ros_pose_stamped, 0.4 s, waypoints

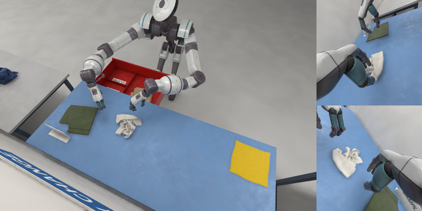R 969 -230 991, -1 0 -100, 78 62 0, 40, tips 21 28 153, 30 89 155, 6 89 155. L 885 46 979, -1 0 -100, -68 73 1, 43, tips 22 -26 153, 30 -90 154, 6 -90 154. Base. Camera 1438 446 2011, -50 -21 -84, -36 93 -2
right_pose: {position: {x: 0.9693, y: -0.2298, z: 0.9906}, orientation: {x: -0.435, y: -0.901, z: 0.001, w: 0.003}}
right_gripper: {position: 0.0404}
right_thumb: {thumb_x: 0.0209, thumb_y: 0.0280, thumb_z: 0.1530}
right_index: {index_x: 0.0299, index_y: 0.0888, index_z: 0.1545}
right_middle: {middle_x: 0.0056, middle_y: 0.0887, middle_z: 0.1546}
left_pose: {position: {x: 0.8853, y: 0.0457, z: 0.9791}, orientation: {x: 0.365, y: -0.931, z: -0.001, w: 0.004}}
left_gripper: {position: 0.0432}
left_thumb: {thumb_x: 0.0216, thumb_y: -0.0260, thumb_z: 0.1529}
left_index: {index_x: 0.0299, index_y: -0.0897, index_z: 0.1543}
left_middle: {middle_x: 0.0058, middle_y: -0.0896, middle_z: 0.1541}
base: {forward: 0.0000, left: 0.0000, turn_left: 0.000}

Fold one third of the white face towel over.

right_pose: {position: {x: 0.9661, y: -0.2300, z: 0.9938}, orientation: {x: -0.435, y: -0.901, z: 0.000, w: 0.001}}
right_gripper: {position: 0.0402}
right_thumb: {thumb_x: 0.0210, thumb_y: 0.0278, thumb_z: 0.1530}
left_pose: {position: {x: 0.8821, y: 0.0454, z: 0.9822}, orientation: {x: 0.365, y: -0.931, z: -0.001, w: 0.002}}
left_gripper: {position: 0.0433}
left_thumb: {thumb_x: 0.0217, thumb_y: -0.0252, thumb_z: 0.1529}
left_index: {index_x: 0.0299, index_y: -0.0895, index_z: 0.1542}
left_middle: {middle_x: 0.0058, middle_y: -0.0896, middle_z: 0.1542}
base: {forward: 0.0197, left: -0.0015, turn_left: 0.000}
